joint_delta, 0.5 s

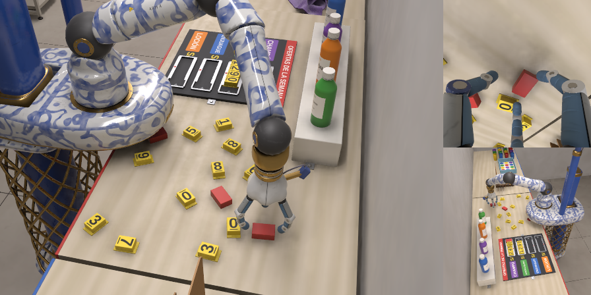R joints -7 62 -50 90 55 55 23, 527 -219 39, -1 0 -100, 10 -99 0, 75, tips 0 -45 147, 39 23 146, -39 23 147. Torso joints 583. Base. Camera 601 -959 945, -17 71 -68, 97 22 0

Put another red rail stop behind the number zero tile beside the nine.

R501520502497521492489500t500500500i500500500m500500500 T502 B500500500
